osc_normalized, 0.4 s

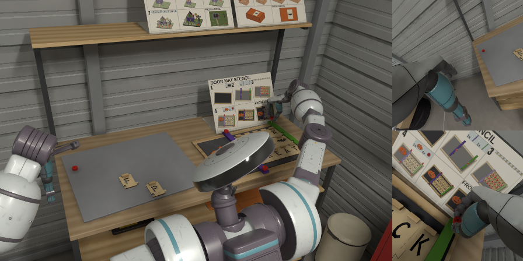R 888 -772 67, 0 -1 -100, 98 18 0, 15, tips 22 40 153, 30 78 154, 6 74 152. L 455 476 303, 0 1 -100, -97 -26 0, 119, tips 21 14 152, 30 -130 154, 6 -130 154. Base. Camera -449 439 1021, 75 -40 -53, -44 -90 6

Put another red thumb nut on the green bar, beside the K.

[0.001, 0.000, -0.029, 0.000, 0.000, 0.000, 1.00, 0.000, 0.000, 0.000, 0.000, 0.000, 0.000, 0.000, 0.000, 0.000, 0.000, 0.000, 0.000, 0.000, 0.000, 0.000, -1.00, 0.000, 0.000, 0.000, 0.000, 0.000, 0.000, 0.000, 0.000, 0.000, 0.000, 0.000, 0.000]
